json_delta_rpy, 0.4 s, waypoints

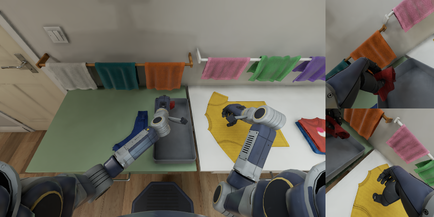R 443 -325 972, 0 0 -100, 100 9 0, 37, tips 15 21 124, 21 73 125, 4 73 125, -13 73 122, -28 76 109. L 561 -20 939, 50 -4 -87, -87 6 -50, 10, tips 17 -37 123, 21 -63 126, 4 -63 125, -12 -57 122, -28 -59 109. Base. Head 0 55. Camera 105 -1 1559, 57 0 -82, 0 -100 0

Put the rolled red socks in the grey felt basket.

{"right": {"position": {"x": 0.1, "y": -0.2, "z": -0.1}, "grip": 0.39, "thumb": {"thumb_x": 0.1, "thumb_y": -0.1, "thumb_z": 0.0}, "index": {"index_x": -0.1, "index_y": -0.7, "index_z": 0.0}, "middle": {"middle_x": 0.0, "middle_y": 0.1, "middle_z": 0.0}, "ring": {"ring_x": 0.0, "ring_y": 0.1, "ring_z": 0.0}, "little": {"little_x": 0.1, "little_y": -0.5, "little_z": 0.0}}, "left": {"position": {"x": 32.6, "y": -33.7, "z": -41.8}, "rotation": {"roll": 0.1, "pitch": -0.8, "yaw": 0.2}, "grip": 0.00, "thumb": {"thumb_x": 0.2, "thumb_y": -17.7, "thumb_z": -7.5}, "index": {"index_x": -0.8, "index_y": 13.5, "index_z": -4.8}, "middle": {"middle_x": 0.2, "middle_y": 5.2, "middle_z": -1.9}, "ring": {"ring_x": 0.0, "ring_y": -0.7, "ring_z": 0.0}, "little": {"little_x": 0.1, "little_y": 0.0, "little_z": 0.0}}, "base": {"forward": 0.0, "left": 0.1, "turn_left": 0.0}}
